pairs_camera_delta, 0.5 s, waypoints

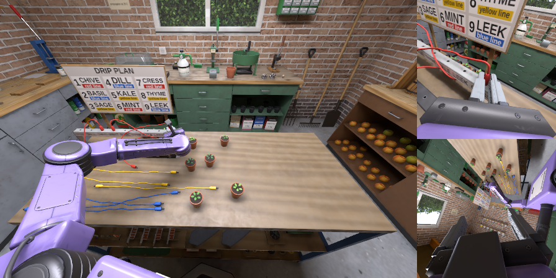R 422 -15 84, -65 0 76, -37 87 -32, 94. L -209 -52 760, -44 -39 81, 89 -31 34, 14. Base. Head 15 42. Camera 606, 0 -74 -67

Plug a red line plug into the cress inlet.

R: position x=+0 y=-1 z=+0 | L: position x=+0 y=-2 z=-1 rotation rx=-0.4 ry=+0.2 rz=-0.2 grip=+16 | base forward=+0 left=+0 turn_left=+0.0
